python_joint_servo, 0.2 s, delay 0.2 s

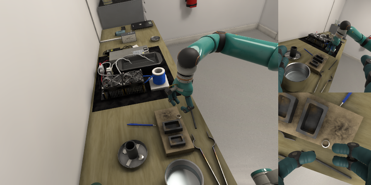R joints 70 83 -24 116 -93 97 -68, 488 -313 107, 15 4 -99, 44 -90 3, 25, tips 0 -22 128, 12 19 130, -12 20 130. L joints 48 50 12 138 -86 53 -82, 431 86 290, 35 -93 -7, -89 -35 28, 126, tips 0 75 145, 12 -74 147, -12 -74 147. Torso joints 345. Camera 634 176 663, 1 -75 -66, -98 11 -15
right.servo_j([1.219, 1.448, -0.416, 2.027, -1.623, 1.693, -1.184])
right.gripper.move(0.025)
right.move_thumb(0.000, -0.022, 0.128)
right.move_index(0.012, 0.019, 0.130)
right.move_middle(-0.012, 0.020, 0.130)
left.servo_j([0.833, 0.881, 0.203, 2.417, -1.508, 0.933, -1.433])
left.gripper.move(0.126)
left.move_thumb(0.000, 0.075, 0.145)
left.move_index(0.012, -0.074, 0.147)
left.move_middle(-0.012, -0.074, 0.147)
torso.move(0.345)

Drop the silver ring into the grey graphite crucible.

right.servo_j([1.233, 1.369, -0.520, 1.948, -1.648, 1.763, -1.256])
right.gripper.move(0.026)
right.move_thumb(0.000, -0.022, 0.129)
right.move_index(0.012, 0.021, 0.130)
right.move_middle(-0.012, 0.022, 0.130)
